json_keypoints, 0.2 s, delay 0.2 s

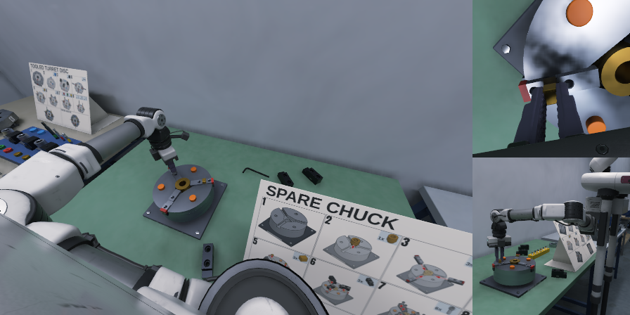R 558 426 138, 0 0 -100, -50 -87 0, 13. Base. Camera 247 29 614, 67 25 -70, 35 -94 0
{"arm": {"points": [557.7, 425.3, 258.5, 565.7, 439.7, 138.5, 549.4, 411.3, 138.5]}, "base": [0.0, 0.0, 0.000]}

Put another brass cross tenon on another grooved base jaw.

{"arm": {"points": [555.7, 425.5, 248.3, 561.9, 433.9, 128.3, 551.9, 416.5, 128.3]}}
